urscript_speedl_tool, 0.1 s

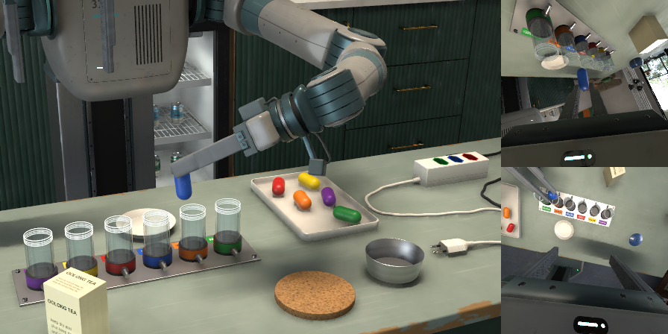R -284 311 1132, 0 100 0, -89 0 -46, 128. L -95 444 1065, -86 49 14, -26 -18 -95, 24. Camera 606, 1 38 92, 100 -2 0

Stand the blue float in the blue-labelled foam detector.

speedl(in_tool([0.000, 0.000, 0.000, 0.00, 0.00, 0.00]), a=5) # right
rq_move(0) # right
speedl(in_tool([-0.012, 0.066, 0.089, -0.28, -0.32, -0.57]), a=5) # left
rq_move(255) # left
